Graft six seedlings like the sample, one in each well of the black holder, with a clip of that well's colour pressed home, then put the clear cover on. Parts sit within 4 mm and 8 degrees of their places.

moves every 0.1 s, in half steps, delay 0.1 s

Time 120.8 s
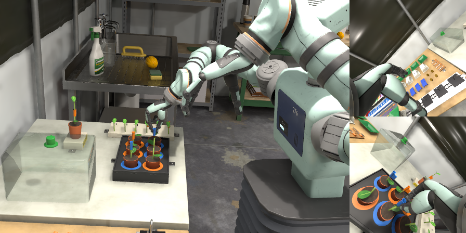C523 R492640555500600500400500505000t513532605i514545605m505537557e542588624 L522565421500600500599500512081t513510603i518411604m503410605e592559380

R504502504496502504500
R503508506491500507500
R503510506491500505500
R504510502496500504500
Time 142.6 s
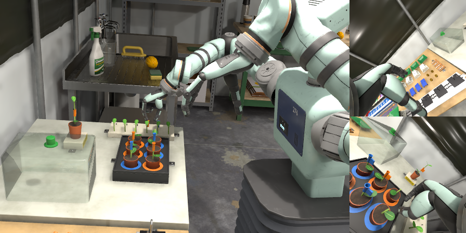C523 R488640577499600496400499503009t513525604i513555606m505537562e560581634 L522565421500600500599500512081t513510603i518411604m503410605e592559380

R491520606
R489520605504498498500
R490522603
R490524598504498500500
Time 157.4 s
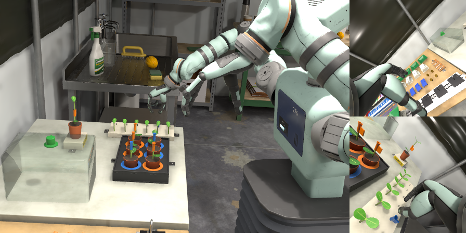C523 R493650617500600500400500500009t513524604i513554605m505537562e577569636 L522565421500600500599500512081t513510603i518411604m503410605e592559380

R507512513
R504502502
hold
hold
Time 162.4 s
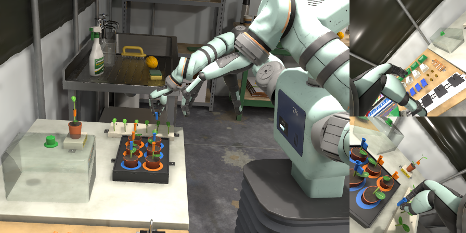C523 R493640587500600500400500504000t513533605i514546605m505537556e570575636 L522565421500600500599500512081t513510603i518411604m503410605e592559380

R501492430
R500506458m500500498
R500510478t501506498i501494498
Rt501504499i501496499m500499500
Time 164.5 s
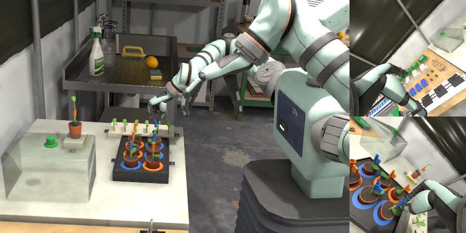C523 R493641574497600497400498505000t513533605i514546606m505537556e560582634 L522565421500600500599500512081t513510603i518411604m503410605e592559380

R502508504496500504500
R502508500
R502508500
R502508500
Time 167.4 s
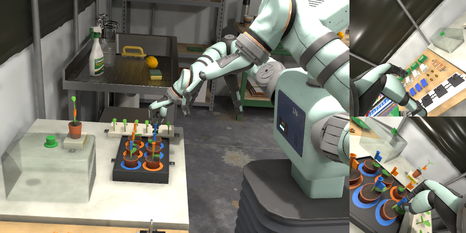C523 R493646574494600494400495505000t513534605i514545605m505538553e561584635 L522565421500600500599500512081t513510603i518411604m503410605e592559380

Rt501505498i501494498m500499501
Rt501505499i501495499m500499502
Rt501504499m500499503
hold
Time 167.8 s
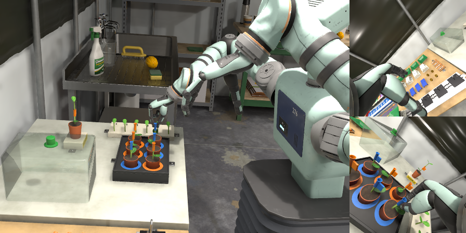C523 R493645574494600494400495505000t513533605i514546606m505537554e561583635 L522565421500600500599500512081t513510603i518411604m503410605e592559380

Rm500500502
hold
R502500500m500500501
R502504500
hold
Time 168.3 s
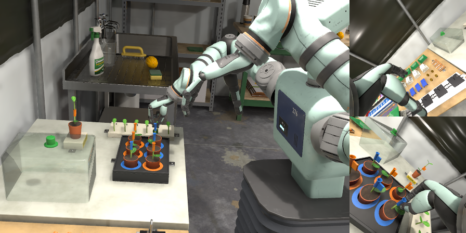C523 R493645574494600494400495505000t513533605i514545606m505537556e561583635 L522565421500600500599500512081t513510603i518411604m503410605e592559380

R502500500
R502498500
hold
Rt500504499i500497499
Rt500501500i500499500
Rt500499500i500501500
Rt500499500i500501500
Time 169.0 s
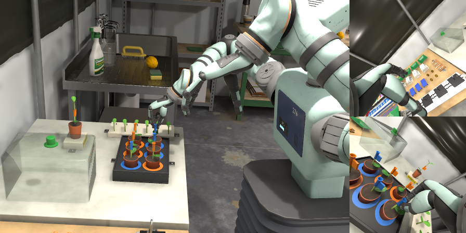C523 R493646574494600494400495505000t513532605i514546606m505537557e561584635 L522565421500600500599500512081t513510603i518411604m503410605e592559380

Rt500498500i500502500
Rt501497500i500503500
Rt500495500i499506500m500500501
Rt500494499i499507499m500500502
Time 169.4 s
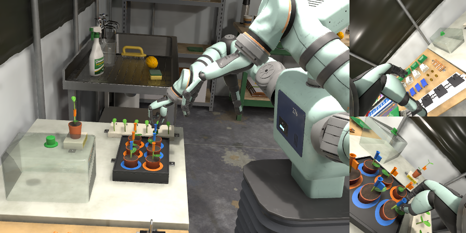C523 R493646574494600494400495505000t513530605i514548606m505537557e561584635 L522565421500600500599500512081t513510603i518411604m503410605e592559380

hold
Rm500500502
Rm500500502
hold
Rm500500502
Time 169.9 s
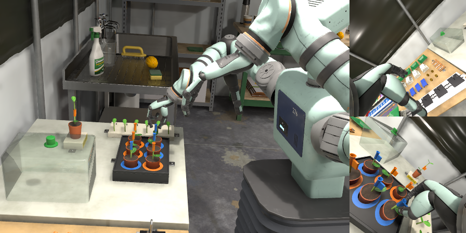C523 R493646574494600494400495505008t513525604i513554605m505537559e561584635 L522565421500600500599500512081t513510603i518411604m503410605e592559380

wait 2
R502478504m500500501
R503462512
R506470543502502498500
R507488573504506496500m500500501
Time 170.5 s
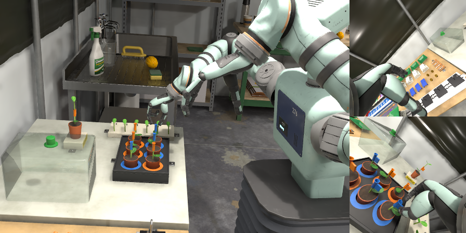C523 R493643575494600494400495505009t513524604i513555605m505537561e563581635 L522565421500600500599500512081t513510603i518411604m503410605e592559380

R505506587505508494500
R505518589507508495500
R506522581507508495500
R505524567504506496500
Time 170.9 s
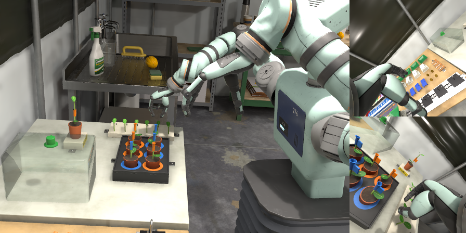C523 R494643594498600498401498510009t513524604i513555605m506537562e573573636 L522565421500600500599500512081t513510603i518411604m503410605e592559380

R504522545502504498500
R504520522
R503510508
hold
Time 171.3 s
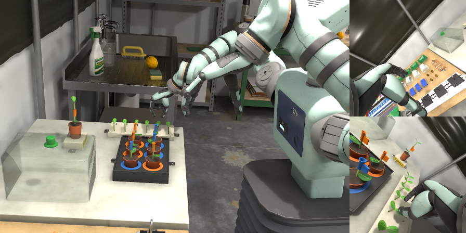C523 R495648604500600500401500513009t513524604i513555605m506537562e575571636 L522565421500600500599500512081t513510603i518411604m503410605e592559380

hold
hold
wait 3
R500512500
R500528502
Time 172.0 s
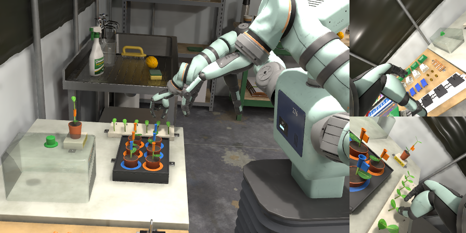C523 R495649604500600500401500513009t513524604i513555605m506537562e575572636 L522565421500600500599500512081t513510603i518411604m503410605e592559380

R500532502
R500528502
R502524500
R504518500
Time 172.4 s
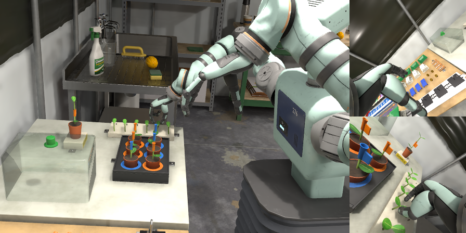C523 R494656605500600500401500513009t513524604i513555605m506537562e572576637 L522565421500600500599500512081t513510603i518411604m503410605e592559380

R504510498
hold
R502496500
hold
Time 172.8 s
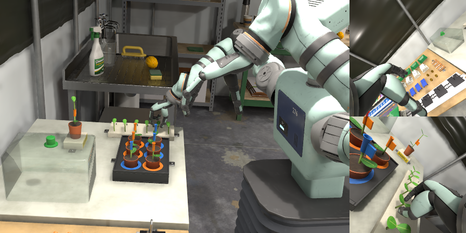C523 R494659605500600500401500513009t513524604i513555605m506537562e571577637 L522565421500600500599500512081t513510603i518411604m503410605e592559380

Rt500502500i500498500
Rt500504500i500496500
hold
Rt500504500i501496500
Rt500503500i501496500
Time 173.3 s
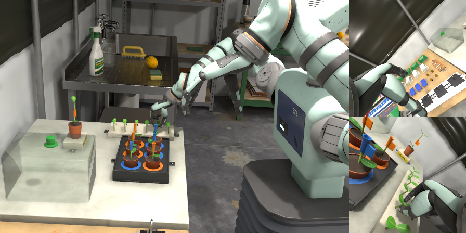C523 R494659605500600500401500513004t513528604i513551605m506537562e572577637 L522565421500600500599500512081t513510603i518411604m503410605e592559380

Rt499503500i500496500
Rt500503500i500496500
Rt500504500i500496500
Ri501496500
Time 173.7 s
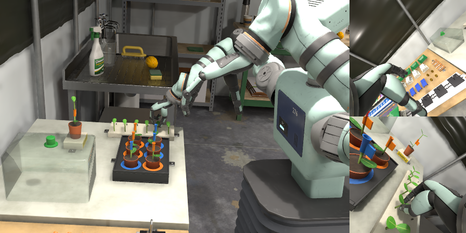C523 R494659605500600500401500513000t513531604i513547605m506537562e572577637 L522565421500600500599500512081t513510603i518411604m503410605e592559380

Rt500501500i500499500
Rt500501499i500498499m500500498
Rt500503499i500496499
Rt500504499m500500497
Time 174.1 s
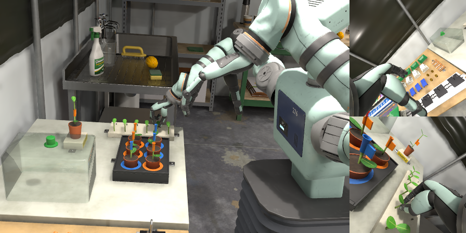C523 R494659605500600500401500513000t513531604i514546605m506537562e572577637 L522565421500600500599500512081t513510603i518411604m503410605e592559380

hold
hold
R502482500
R502462500
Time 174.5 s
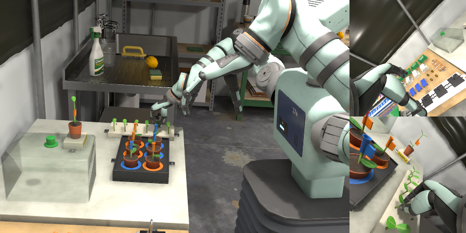C523 R494659605500600500401500513000t513532604i514546606m506537559e572577637 L522565421500600500599500512081t513510603i518411604m503410605e592559380

R500436496
R501416488
R503406470
R501406450
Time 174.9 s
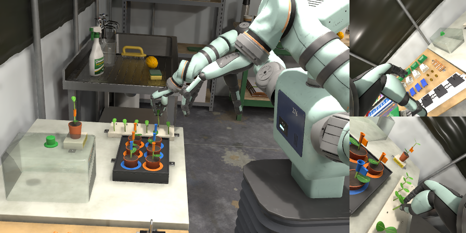C523 R494644603500600500401500513000t512532604i514546606m506537559e575571636 L522565421500600500599500512081t513510603i518411604m503410605e592559380

R501422428500498500500
R501442410500496500500
R498462397500496500500
R497480393500496500500e409554483
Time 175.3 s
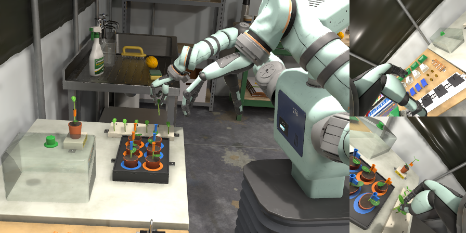C523 R494629586500600500401500512000t512532604i514546606m506537559e572571636 L522565421500600500599500512081t513510603i518411604m503410605e592559380

R499490389e401548470
R501492388500496500500e394546451
R501494388500496500500
R499494389500496500500
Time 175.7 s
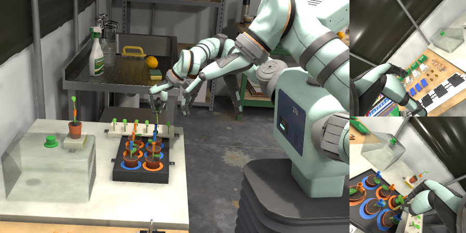C523 R493627564500600500400500509000t512532604i514546606m506537559e551582629 L522565421500600500599500512081t513510603i518411604m503410605e592559380

R500498398
R501502408498496500500
R500510436
R501516466
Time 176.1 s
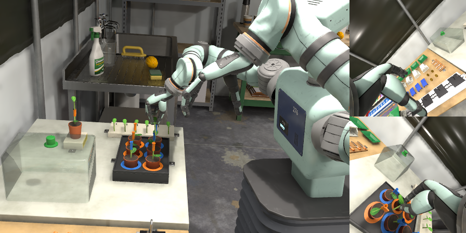C523 R493628539500600500400500506000t512532604i514546606m506537559e531587613 L522565421500600500599500512081t513510603i518411604m503410605e592559380

R503512488500500502500
hold
hold
hold
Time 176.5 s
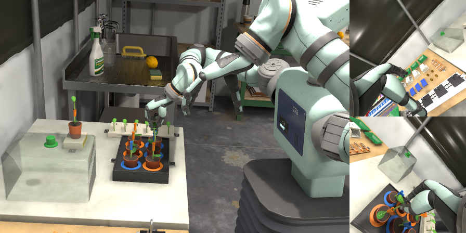C523 R493630536500600500400500506000t512532604i514546606m506537559e528589609 L522565421500600500599500512081t513510603i518411604m503410605e592559380

hold
hold
R502496500
Rt501503500
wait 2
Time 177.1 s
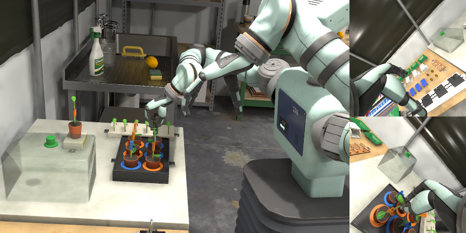C523 R493630536500600500400500506000t512532605i514545606m506537559e528589609 L522565421500600500599500512081t513510603i518411604m503410605e592559380

R502502502501500506500
R504506502503500512500
R504508502503500512500
R504508502501500510500
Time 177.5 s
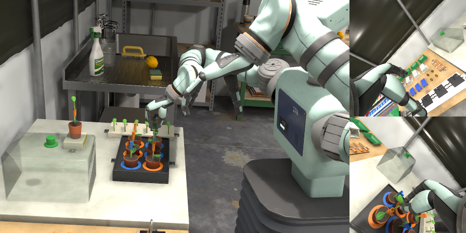C523 R493631536495600501400495506000t513532605i514546606m506537559e528590609 L522565421500600500599500512081t513510603i518411604m503410605e592559380

R502510500501500506500
R502514500
R502516502
R502512502
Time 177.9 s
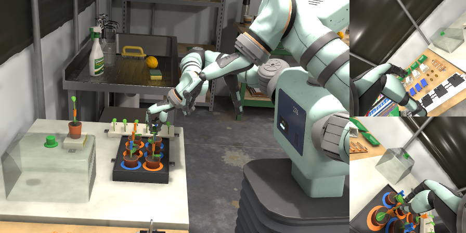C523 R493634536490600502401490506000t513532605i514546606m506537559e528592609 L522565421500600500599500512081t513510603i518411604m503410605e592559380

R502506502
hold
hold
hold
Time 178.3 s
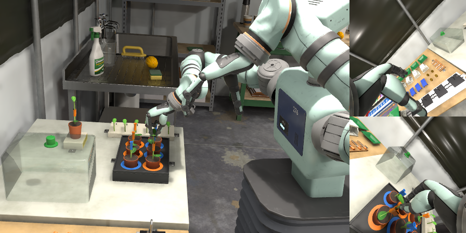C523 R493636537490600502401490506000t513532605i514545606m506537559e528594609 L522565421500600500599500512081t513510603i518411604m503410605e592559380

R502498500t501502499i501498499
Rt500501500i500499500
Rt500499500i500501500
Rt500498500i500501500
